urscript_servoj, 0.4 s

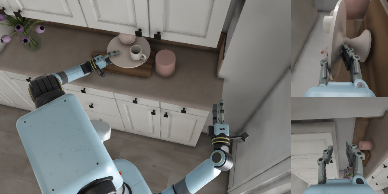R joints 20 6 103 74 -59 -140, 584 -86 1278, 59 81 -1, 0 0 -100, 40. L joints -12 40 56 7 56 125, 425 559 1006, 98 -16 14, 13 -2 -99, 17. Torso joints 638. Camera 128 -356 2261, 20 41 -89, 85 -52 -5
servoj([0.3546, 0.1050, 1.8018, 1.2832, -1.0365, -2.4467]) # right
rq_move(156) # right
servoj([-0.2173, 0.7056, 0.9804, 0.1245, 0.9718, 2.1774]) # left
rq_move(214) # left
set_torso([0.638])

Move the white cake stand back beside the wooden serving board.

servoj([0.3520, 0.1084, 1.8051, 1.2870, -1.0349, -2.4463]) # right
servoj([-0.1920, 0.6867, 0.9364, 0.1165, 1.0238, 2.1693]) # left
rq_move(254) # left
